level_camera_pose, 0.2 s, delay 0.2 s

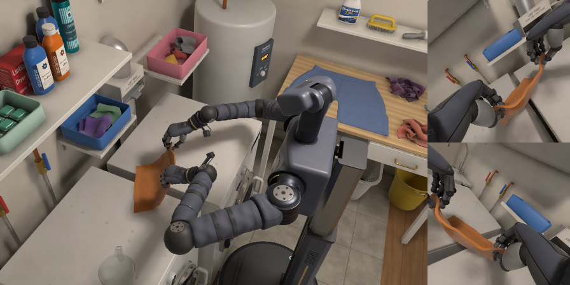R -112 1224 1170, -29 95 -12, -94 -30 -17, 3, tips 16 41 122, 21 59 124, 4 59 125, -12 55 121, -28 57 109. L -100 1222 984, -25 95 18, 89 30 -33, 0, tips 16 -41 123, 21 -56 125, 4 -56 124, -13 -52 122, -27 -53 110. Base. Camera 2224, 4 71 70, 100 -6 0
R472806543471595488406470483003t500500500i500500500m500500500r500500500l500500500 L475806496475595518589530467000t500500500i500500500m500500500r500500500l500500500 B500500500

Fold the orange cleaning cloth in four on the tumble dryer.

R478790552472595486407469478000t500502499i500498499m500499500r500501500 L483790505474595518590531469000t500494498i499505499m500501500
